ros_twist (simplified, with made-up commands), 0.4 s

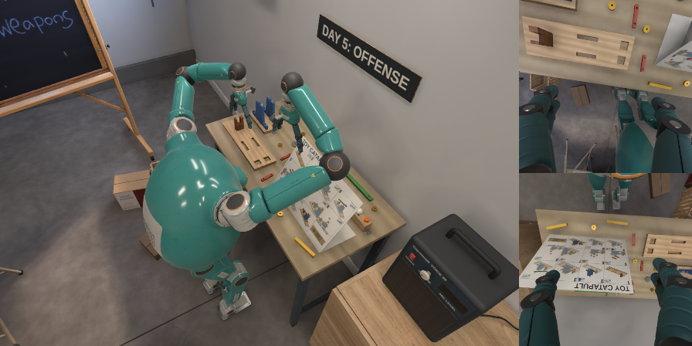R 363 -63 411, 2 0 -100, 0 100 0, 126, tips 0 -75 146, 12 74 147, -12 74 147. L 348 266 299, 2 0 -100, 0 -100 0, 126, tips 0 75 145, 12 -74 147, -12 -74 147. Base. Camera -215 -740 1204, 36 55 -75, 83 -56 -1

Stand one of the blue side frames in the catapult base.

right_twist: {linear: {x: 0.005, y: -0.001, z: -0.008}, angular: {x: -0.01, y: 0.04, z: -0.01}}
right_gripper: {position: 0.126}
right_thumb: {thumb_x: 0.000, thumb_y: 0.000, thumb_z: 0.000}
right_index: {index_x: 0.000, index_y: 0.000, index_z: 0.000}
right_middle: {middle_x: 0.000, middle_y: 0.000, middle_z: 0.000}
left_twist: {linear: {x: 0.002, y: 0.001, z: -0.007}, angular: {x: 0.00, y: 0.03, z: 0.00}}
left_gripper: {position: 0.126}
left_thumb: {thumb_x: 0.000, thumb_y: 0.000, thumb_z: 0.000}
left_index: {index_x: 0.000, index_y: 0.000, index_z: 0.000}
left_middle: {middle_x: 0.000, middle_y: 0.000, middle_z: 0.000}
cmd_vel: {linear: {x: 0.000, y: 0.000}, angular: {z: 0.000}}
